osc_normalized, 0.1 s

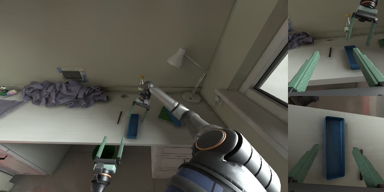R 451 -320 82, 2 47 -88, 74 59 33, 80. L 410 -139 99, 70 -72 0, -72 -70 0, 80. Camera 103 -61 569, 59 -56 -58, -69 -72 0

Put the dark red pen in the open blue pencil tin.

[0.079, 0.054, 0.019, -0.031, 0.001, -0.012, -0.99, 0.000, 0.000, 0.000, 0.000, 0.000, 0.000, -1.00]
